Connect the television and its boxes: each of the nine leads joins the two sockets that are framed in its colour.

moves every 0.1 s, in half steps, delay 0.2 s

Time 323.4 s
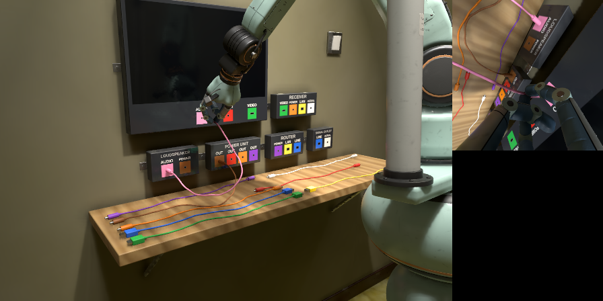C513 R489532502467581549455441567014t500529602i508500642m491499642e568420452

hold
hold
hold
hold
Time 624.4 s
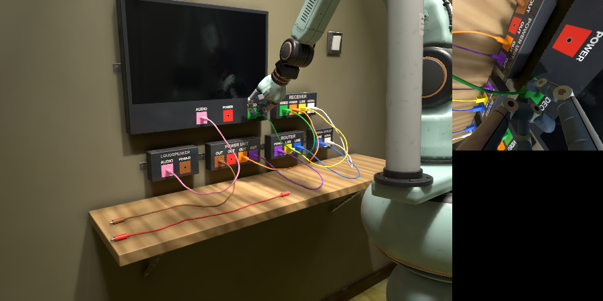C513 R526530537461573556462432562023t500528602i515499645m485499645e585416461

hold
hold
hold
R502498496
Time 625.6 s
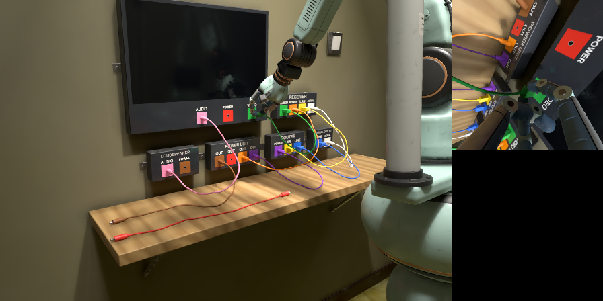C513 R527530535461573556462432562023t500528602i515499645m485500645e586416460

R495498509
R495500509
R495500507
R495500507
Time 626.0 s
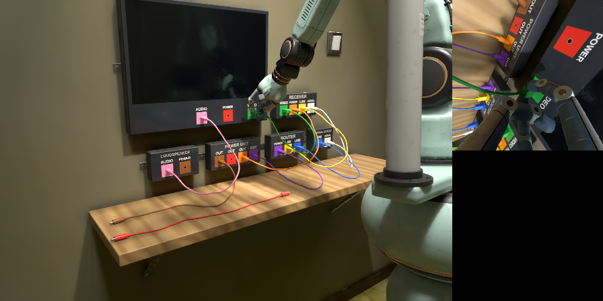C513 R527530536462573557461432562023t500528602i515499645m485500645e586416460

R493500509
R493502511
R491502513
hold
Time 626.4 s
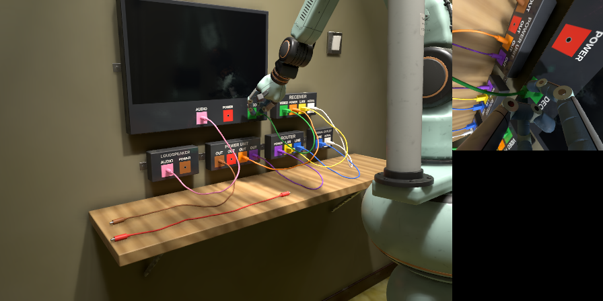C513 R526529537462573557461432562023t500528602i515499644m485498645e585416461

hold
hold
hold
R493500511
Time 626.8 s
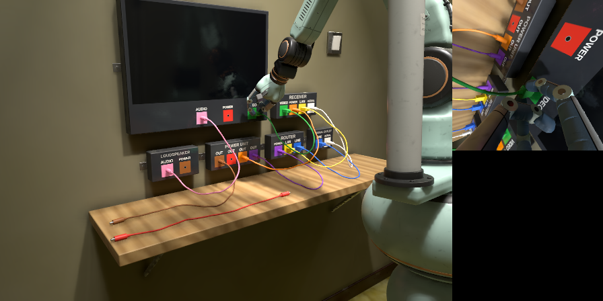C513 R526529538462573557461432562023t500528602i515497644m485497644e585416462

R491500513
R489502515
R488502517
hold
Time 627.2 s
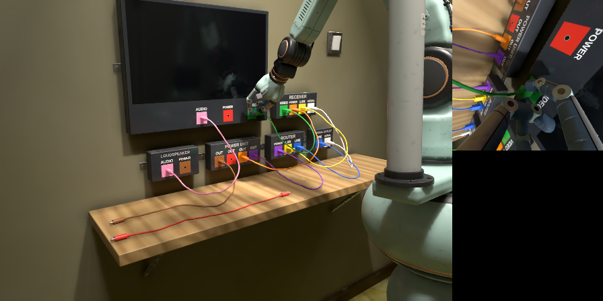C513 R525529538462573557461432562024t500528602i514495643m484495643e584417462

hold
hold
hold
hold
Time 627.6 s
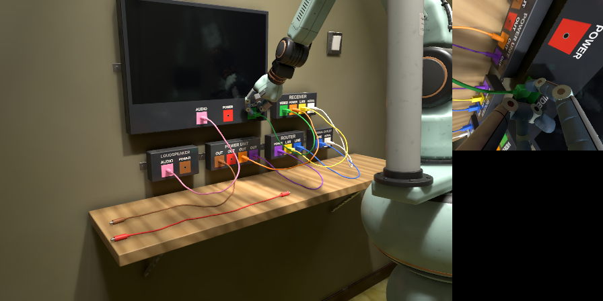C513 R524529540462573557461432562024t500528602i514496643m484496644e584417463

hold
hold
hold
R500500500
R502500498
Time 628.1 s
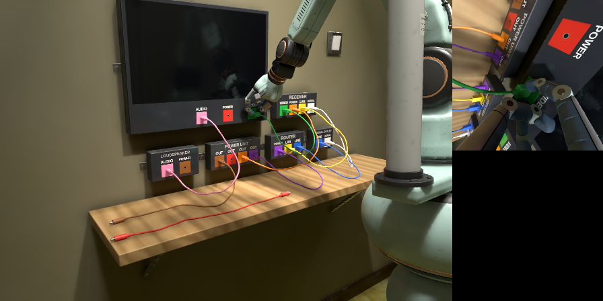C513 R524529540462573557461432562024t500528602i514496643m484496644e584417463

R500502498
hold
R500500500
hold
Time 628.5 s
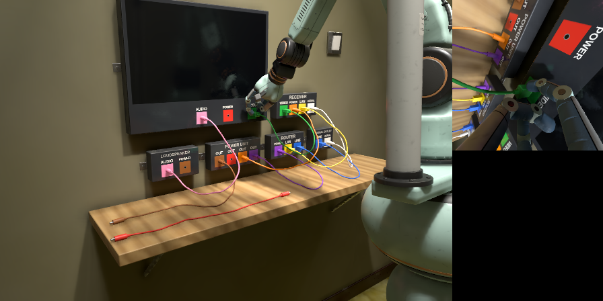C513 R525529539462573557461431562023t500528602i515498644m484498645e584417462

hold
R502500498
R502500496
hold
R502500498
hold
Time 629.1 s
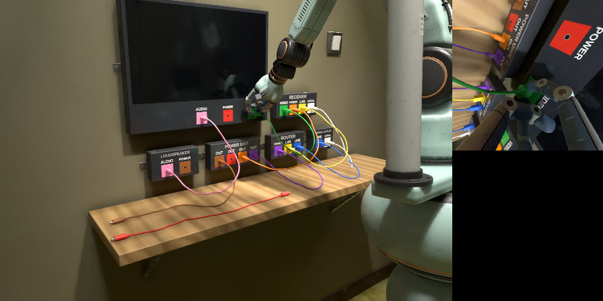C513 R525530539462573557462431562023t500528602i515499645m485499645e584417462

hold
R498498504
R495498509
R493498511
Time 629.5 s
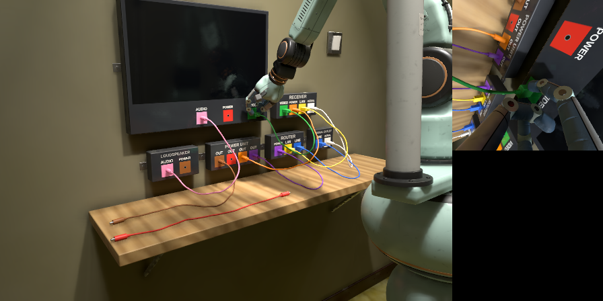C513 R525530539462573557462431562023t500528602i515500645m485500645e584417462

R491498513
R495500509
R498500502
hold
